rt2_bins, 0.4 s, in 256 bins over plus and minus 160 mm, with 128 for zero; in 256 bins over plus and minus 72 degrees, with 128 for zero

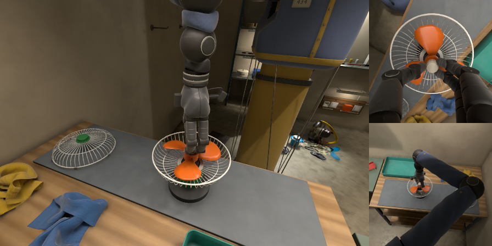R 771 -274 185, -1 0 -100, 81 58 0, 20, tips 0 -21 176, 15 23 178, -15 21 178. Base. Camera 1147 -139 490, -79 -34 -51, -41 91 4

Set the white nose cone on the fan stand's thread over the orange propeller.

0 127 131 128 127 128 54 246 128 128 128 128 128 128 128 128 128 128 128 128
